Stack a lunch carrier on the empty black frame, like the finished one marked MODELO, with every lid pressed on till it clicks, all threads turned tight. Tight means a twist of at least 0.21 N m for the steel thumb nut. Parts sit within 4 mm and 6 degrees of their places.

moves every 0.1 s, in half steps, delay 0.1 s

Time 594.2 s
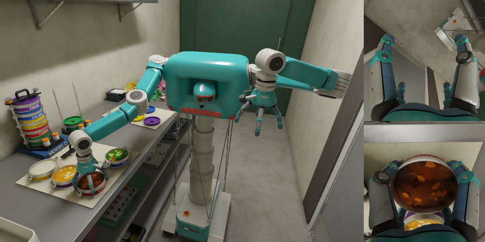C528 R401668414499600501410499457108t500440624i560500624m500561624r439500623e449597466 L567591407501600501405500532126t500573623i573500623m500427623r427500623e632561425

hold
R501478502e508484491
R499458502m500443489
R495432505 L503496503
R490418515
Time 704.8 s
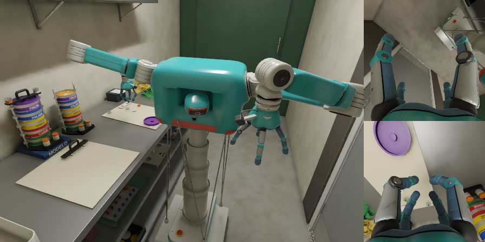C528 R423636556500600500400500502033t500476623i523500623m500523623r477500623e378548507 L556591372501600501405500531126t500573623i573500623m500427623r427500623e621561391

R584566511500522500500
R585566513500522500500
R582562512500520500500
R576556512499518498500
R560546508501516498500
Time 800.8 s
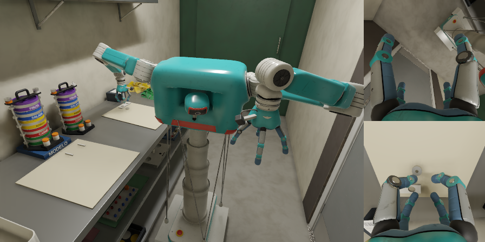C528 R394657608501600500408500460040t500474624i526500623m500527623r474500623e392561551 L556591372501600501405500531126t500573623i573500623m500427623r427500623e621561391

R509512510
hold
hold
hold
R501510502
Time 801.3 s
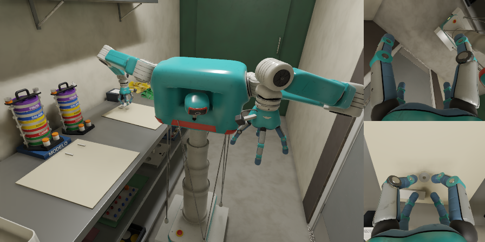C528 R396659610501600500410500457040t500474624i526500623m500527623r474500623e393562552 L556591372501600501405500531126t500573623i573500623m500427623r427500623e621561391

R501524502
R500536500
R500540500
R500534500
R500524500
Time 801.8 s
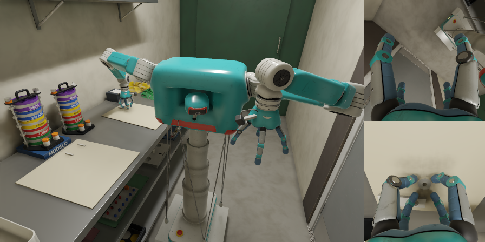C528 R396669610501600500410501456040t500474624i526500623m500527623r474500623e396567556 L556591372501600501405500531126t500573623i573500623m500427623r427500623e621561391

R500512500
hold
hold
Rt500505500i495500500m500496500r504500500
Rt500513500i487500500m500488500r512500500
Rt500513500r512500500
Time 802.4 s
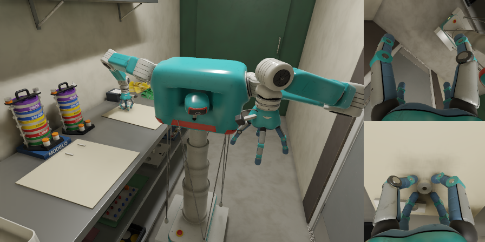C528 R396670610501600500410501457027t500481624i521500624m500522623r479500624e396568556 L556591372501600501405500531126t500573623i573500623m500427623r427500623e621561391

Rt500506500i494500500m500489500r511500500
Rt500502499i497500499m500498499r502500499
Rt500508496i490500495m500491495r509500495
Rt500513493i482500490m500484491r515500491
Rt500516491i478500487m500478488r521500488
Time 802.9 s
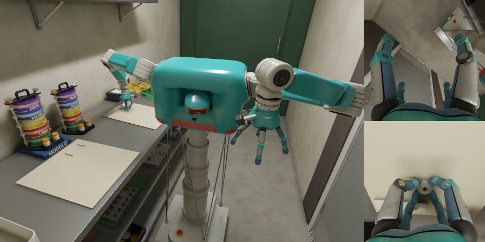C528 R396670610501600500410500457021t500484623i517500623m500519623r483500623e396568556 L556591372501600501405500531126t500573623i573500623m500427623r427500623e621561391

Rm500479489r520500489
Ri479500489
Rt500514493
hold
hold
R502480501
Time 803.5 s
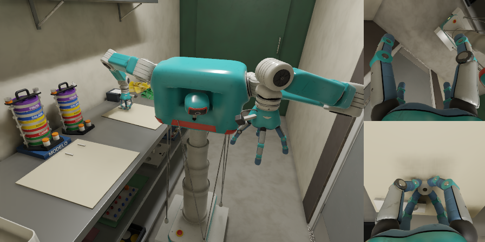C528 R396670610501600500410500457021t500484623i517500623m500519623r483500623e396568556 L556591372501600501405500531126t500573623i573500623m500427623r427500623e621561391

R500460500
R497436497
R492420494500496500500
R485414490500484500500
R479416483500472500500
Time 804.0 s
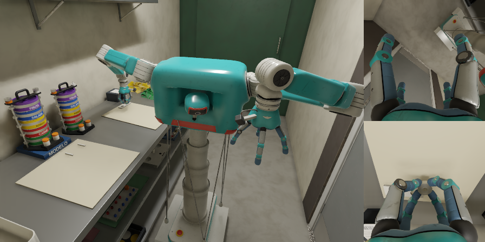C528 R394653609501600500412500452021t500484623i517500623m500519623r483500623e391559549 L556591372501600500405500531126t500573623i573500623m500427623r427500623e621561391

R473420479500466500500
R468424476500464500500
R468424476500464500500
R466424474500464500500
R466424474500464500500
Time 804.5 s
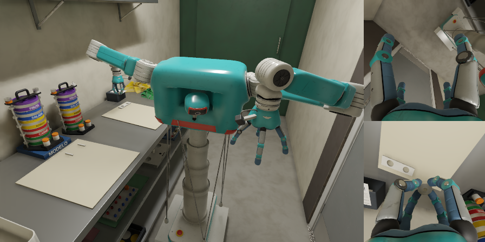C528 R384630602500600500435501424021t500484623i517500623m500519623r483500623e384552535 L556591372501600500405500531126t500573623i573500623m500427623r427500623e621561391

R466424474498464499500
R468424476498464499500
R468422476500464500500
R466424476500464500500
R466424474500464500500
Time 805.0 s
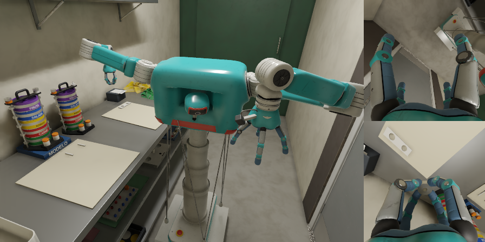C528 R375610595501600500465500406021t500484623i517500623m500519623r483500623e381549524 L556591372501600501405500531126t500573623i573500623m500427623r427500623e621561391

R466426474500464500500
R465428473498464501500
R463436471498464501500
R455446467500466500500
R442456458500478500500e494504473
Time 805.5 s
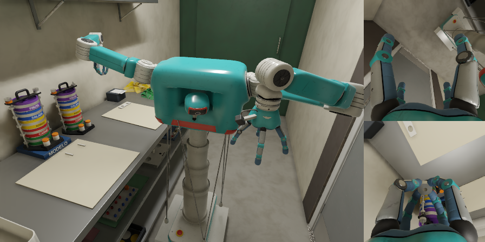C528 R366594587501600500494500400021t500484623i517500623m500519623r483500623e380547517 L556591372501600501405500531126t500573623i573500623m500427623r427500623e621561391

R431462449500490500500
R423476443
R420488438
R417496436
R418498438
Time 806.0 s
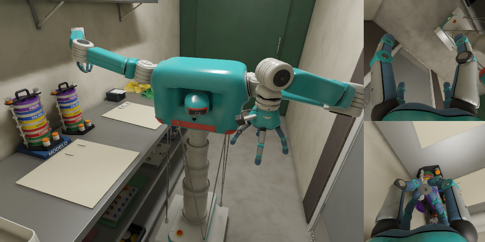C528 R344589572501600500499500400021t500484623i517500623m500519623r483500623e378548509 L556591372501600501405500531126t500573623i573500623m500427623r427500623e621561391

R426500444
R436502452
R453512466
R467524478
R482530488
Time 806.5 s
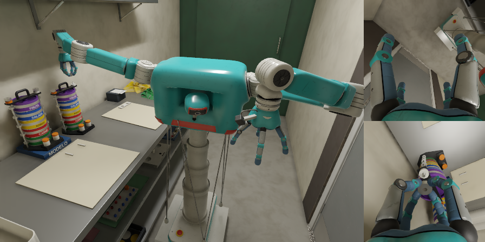C528 R328593560501600500499500400021t500484623i517500623m500519623r483500623e378549508 L556591372501600501405500531126t500573623i573500623m500427623r427500623e621561391

R493526496
R500514500
hold
hold
R500498500
R502500501
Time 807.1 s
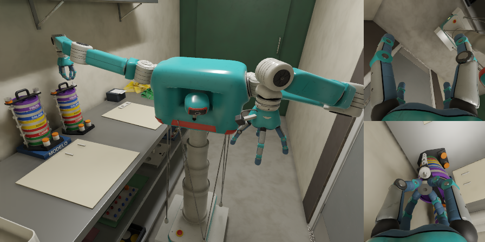C528 R328596559501600500499500400021t500484623i517500623m500519623r483500623e378550507 L556591372501600501405500531126t500573623i573500623m500427623r427500623e621561391

R509508508498498501500
R515514515
R512516513498500499500i480501490m501479489r519501490
R507516509
R501518504
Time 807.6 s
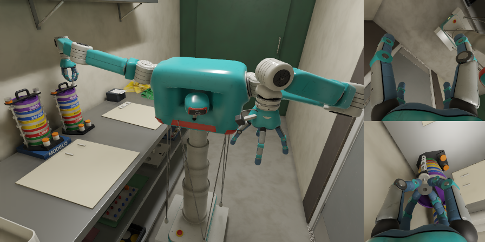C528 R330600561501600499499499400020t500485623i517500623m500519623r483500623e377551508 L556591372501600501405500531126t500573623i573500623m500427623r427500623e621561391

R501518502
R501518502
R499518502i480500489m500480490
hold
hold
